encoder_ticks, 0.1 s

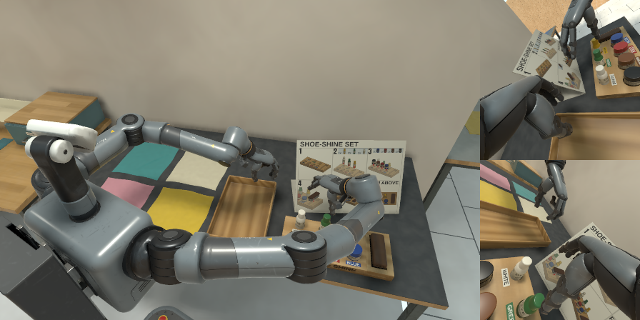R joints 67 83 -90 61 -19 62 87, 616 -412 176, 9 15 -99, 51 84 17, 96, tips 17 -13 122, 29 106 123, 6 107 125, -18 107 121. L joints 91 23 -83 84 68 -53 47, 601 -184 189, -1 0 -100, -75 67 1, 50, tips 17 -14 124, 27 -80 125, 6 -80 125, -13 -41 66. Torso joints 638. Base. Camera -135 -556 994, 63 41 -66, 52 -85 -3
2810,2990,1026,2738,1836,2758,3042,96,17,-13,122,29,106,123,6,107,125,-18,107,121,3087,2308,1107,2999,2823,1449,2584,50,17,-14,124,27,-80,125,6,-80,125,-13,-41,66,638,0,0,2048

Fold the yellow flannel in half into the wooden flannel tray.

2807,2992,1027,2738,1838,2758,3039,96,17,-13,122,29,106,124,6,107,125,-18,107,121,3088,2306,1107,2998,2823,1448,2586,50,17,-14,124,27,-80,125,6,-80,125,-13,-41,66,638,0,0,2090
